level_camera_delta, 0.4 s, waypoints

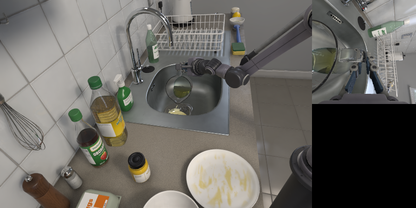R 60 494 818, -45 42 79, 13 -84 52, 9. Camera 1479, -8 65 75, 99 12 0

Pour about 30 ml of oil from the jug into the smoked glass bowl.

R507507510503506499491
